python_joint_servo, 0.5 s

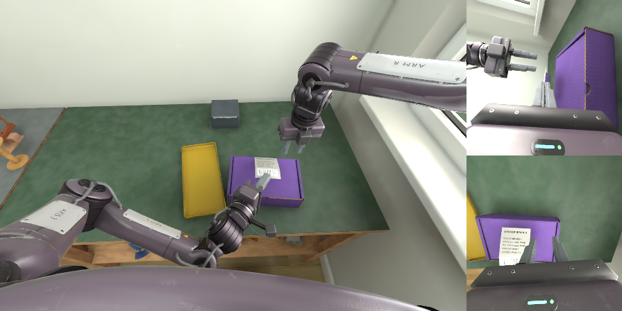R joints 102 27 -113 86 -74 12 139, 531 -140 161, 0 0 -100, 17 -99 0, 32. L joints 44 26 -116 109 71 -33 -55, 431 -62 139, 87 -48 -15, -18 -1 -98, 0. Torso joints 790. Base. Head 6 54. Camera 128 7 671, 58 6 -81, 10 -100 0
right.servo_j([1.781, 0.476, -1.966, 1.507, -1.286, 0.204, 2.425])
right.gripper.move(0.032)
left.servo_j([0.762, 0.460, -2.027, 1.898, 1.238, -0.570, -0.963])
left.gripper.move(0.000)
torso.move(0.790)
base.move(0.000, 0.000, 0.000)
head.move(0.098, 0.948)

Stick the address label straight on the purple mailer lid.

right.servo_j([1.707, 0.349, -1.942, 1.448, -1.265, 0.165, 2.503])
left.servo_j([0.703, 0.431, -2.036, 1.782, 1.232, -0.508, -0.906])
